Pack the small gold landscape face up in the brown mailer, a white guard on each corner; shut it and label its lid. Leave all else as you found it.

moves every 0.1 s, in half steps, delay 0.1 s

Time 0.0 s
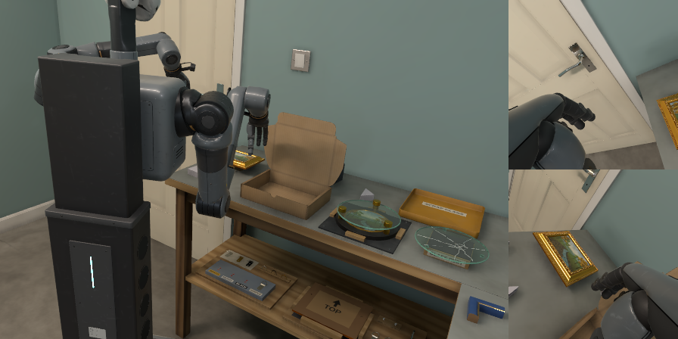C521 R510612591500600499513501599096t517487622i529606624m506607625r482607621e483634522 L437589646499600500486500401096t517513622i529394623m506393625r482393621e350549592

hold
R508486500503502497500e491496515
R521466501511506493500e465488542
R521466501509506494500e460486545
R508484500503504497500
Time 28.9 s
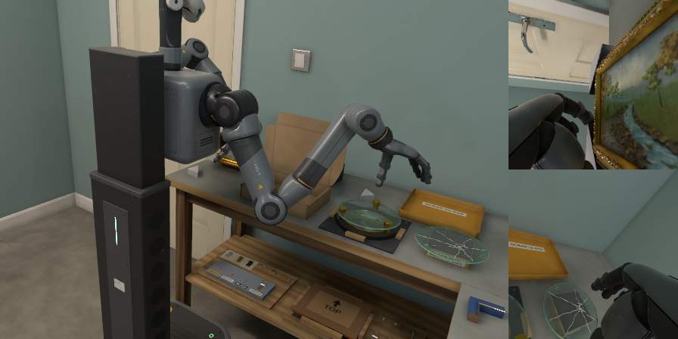C521 R613600508520598502597480511096t517487622i529606623m506607625r482607621e526627508 L470642648434574486531510405049t516498624i528410625m506456571r487460564e448541641

hold
hold
hold
L504502501500502500500
L507502502500504500500
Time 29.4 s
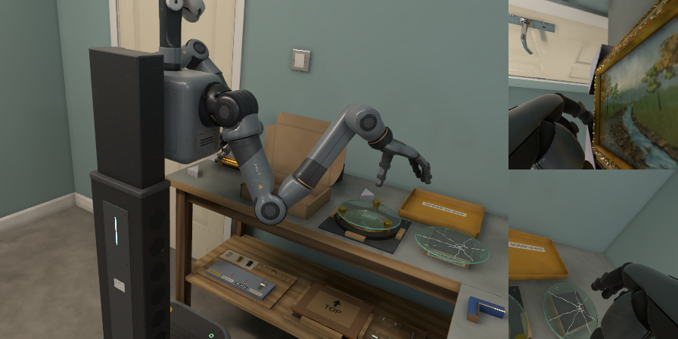C521 R613600508520598502597480511096t517487622i529606623m506607625r482607621e526627508 L471642648435574486531510405049t516498624i528409625m506456571r487460564e449542641

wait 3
Lt500499500i500501500
Lt499500500i500501500
Lt500501500i500499500
Lt500502500i500498500
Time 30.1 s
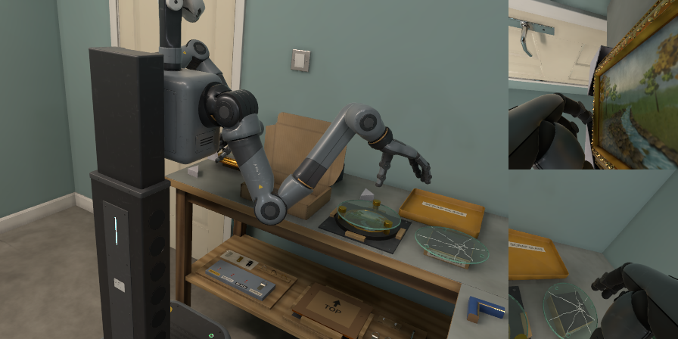C521 R613600508520598502597480511096t517487622i529606623m506607625r482607621e526627508 L472642648434574487530510405049t516498624i528409625m506456571r487460564e449542641

L502500500t501503500i500498500
Lt500503500i500498500
L500500500t501508499i501491500m500500502r500500501
Lt501507499i501490499m500500503r500500502
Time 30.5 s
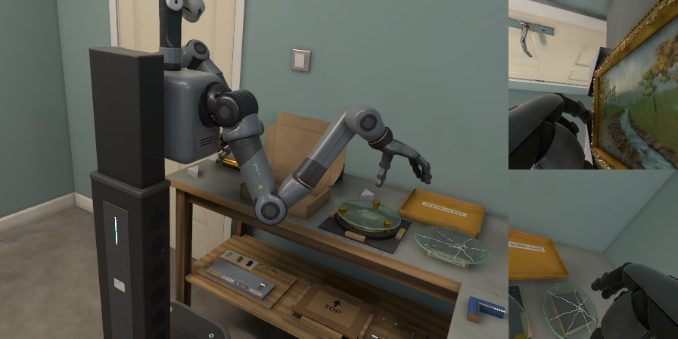C521 R613600508520598502597480511096t517487622i529606623m506607625r482607621e526627508 L472642648434574487529510405054t516501624i528406625m506456571r487460564e449542641

Li501494500
Lt500503500i500499500m500500502r500500502
Lt500502500i500502501
hold
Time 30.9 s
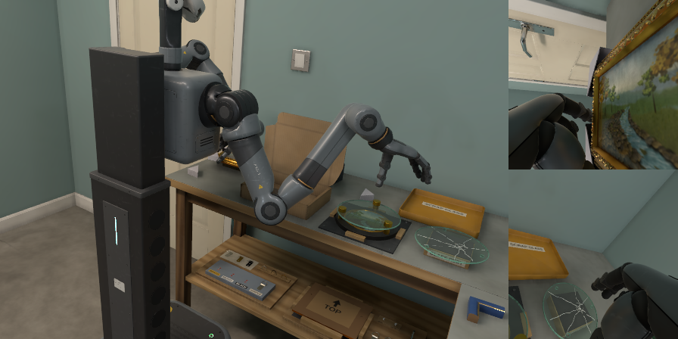C521 R613600508520598502597480511096t517487622i529606623m506607625r482607621e526627508 L472642648434574487529510405066t517509623i529396624m506456574r487460566e449542641

hold
hold
hold
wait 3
L500488500
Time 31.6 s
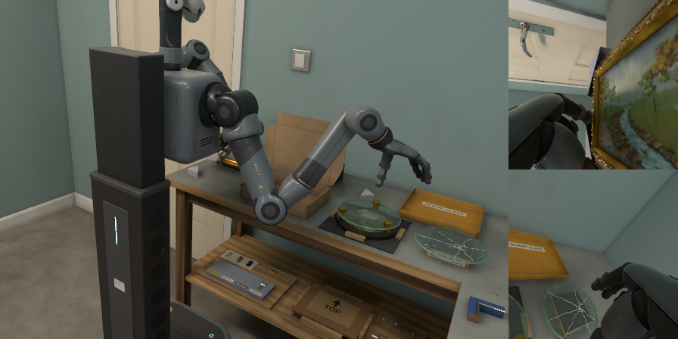C521 R613600508520598502597480511096t517487622i529606623m506607625r482607621e526627508 L472642648434574487529510405066t516510623i529398625m506456575r487460566e449542641

L500466500
L487446499497500497500
L467436498494500491500e451432509
L453430495492500485500
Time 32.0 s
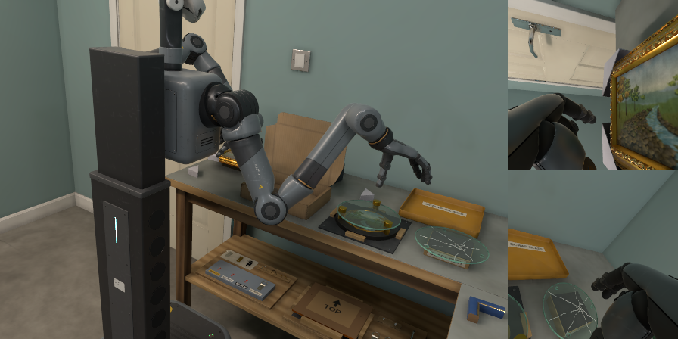C521 R613601508520598502597480511096t517487622i529606623m506607625r482607621e526627508 L470634648436576486529508405066t516510623i529398625m506456575r487460566e446537641

L449432493491500482500
L471444493
L516460498501500506500
L548478502507500519500
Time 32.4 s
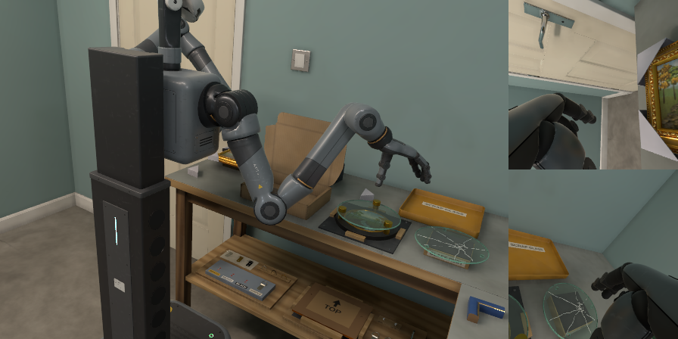C521 R612600508520598502597479511096t517487622i529606623m506607625r482607621e526628508 L463621647443581483530501405066t516510623i529398625m506456575r487460566e430522643

L553494507509500518500
L537504507505500513500
L514504505503500505500
hold
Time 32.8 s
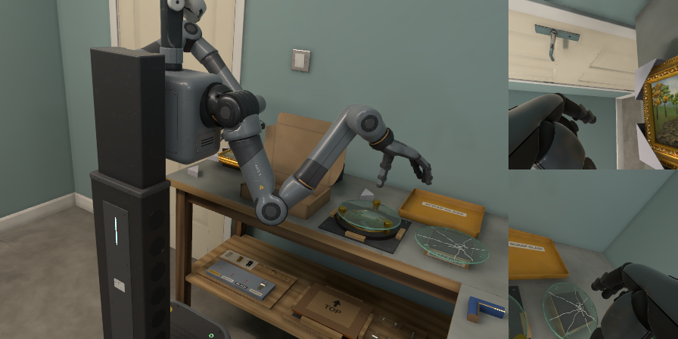C521 R613601508520598502597480511096t517487622i529606623m506607625r482607621e526628508 L472620648434574487529509405066t516510623i529398625m506456575r487460566e442525640

hold
hold
R502500500 L502498500
R500490500e501492498 L500490500e501488498
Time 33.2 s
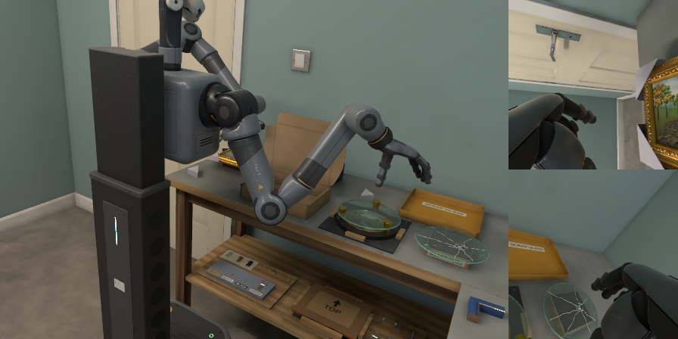C521 R613600508520598502597480511096t517487622i529606623m506607625r482607621e526628508 L472620649434574487529509405066t516510623i529398625m506456575r487460566e442526639

R498478500e500480498 L498478500e501478498
R498468500e498468500 L498468500e500468500
R500460500e500460500 L498460500e500462500
R500454500e504456499 L500454500e498456500
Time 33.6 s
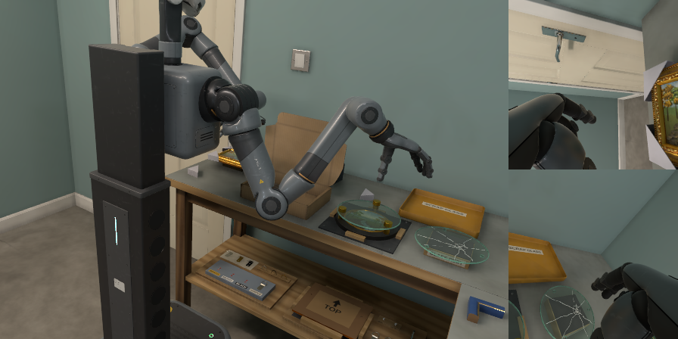C521 R613595508520598502597480511096t517487622i529606623m506607625r482607621e526623508 L472614649434574487529509405066t516510623i529398625m506456575r487460566e442521639

R500448500e508454498 L500448500e498454499
R500452500e504456499 L500454498e500456500
R500456500e502456500 L500456498e500458500
R498458500e500460500 L500458500e500460500
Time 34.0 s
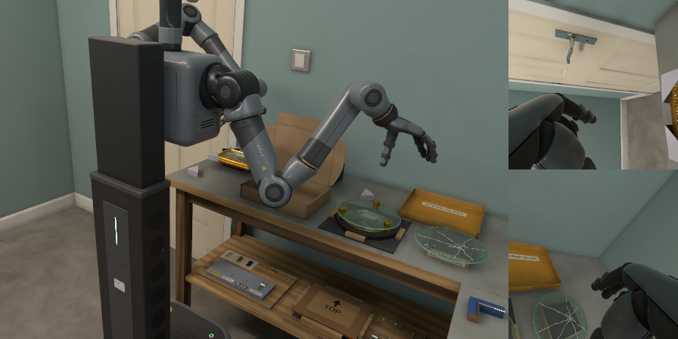C521 R613584508520598502597480511096t517487622i529606623m506607625r482607621e528613508 L472603648434575487529509405066t516510623i529398625m506456575r487460566e442511639

R500460500e498460500 L500460500e502460500
R500460500e498460500 L500462500e502460500
R500460500e500460500 L498460500e500460500
R500460500e500460500 L498460500e500462500
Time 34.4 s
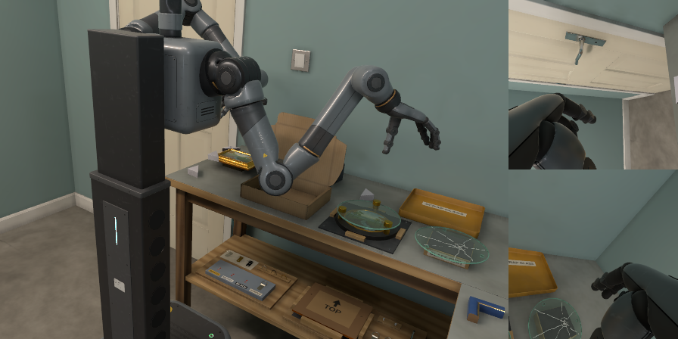C521 R613575508520598502597480511096t517487622i529606623m506607625r482607621e527604508 L472594649434574487529509405066t516510623i529398625m506456575r487460566e442502639

R500460500e500460500 L500460500e500460500
R498458500e500460500 L500460500e502460500
R498460500e498460500 L500460500e502460500
R500462500e498460500 L500462500e502462500
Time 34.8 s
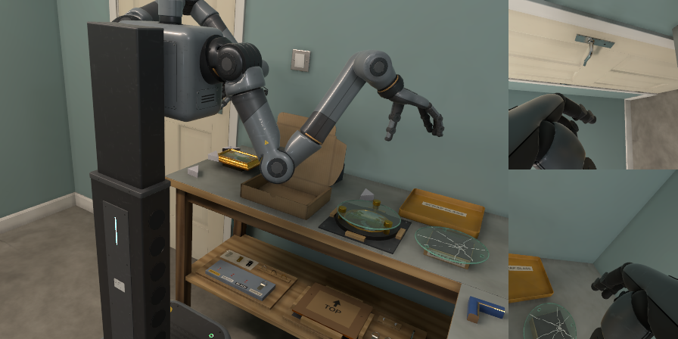C521 R613566508520598502597480511096t517487622i529606623m506607625r482607621e528595508 L472585649434574487529509405066t516510623i529398625m506456575r487460566e442493639

R500460500e500460500 L500460500e500460500
R500460500e500460500 L500460500e500462500
R500458500e500460500 L500458500e500460500
R500458498e500460500 L498460500e500460500
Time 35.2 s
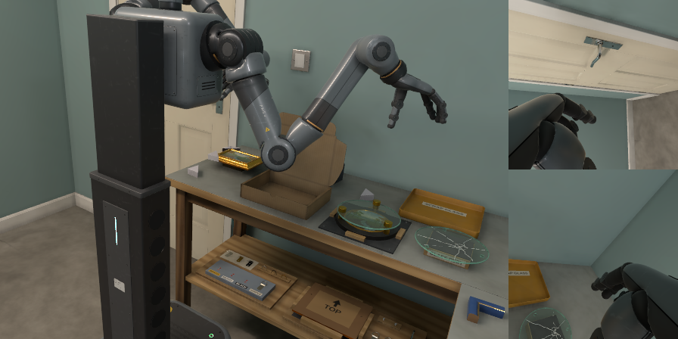C521 R613557508520598502597480511096t517487622i529606623m506607625r482607621e528587508 L472576649434574487529509405066t516510623i529398625m506456575r487460566e442484639

R500460498e498460500 L498460500e500460500
R500466500e494462501 L500464498e502462501
R498472500e488464503 L500472498e506466500
R498482500e492476502 L500482500e504478501
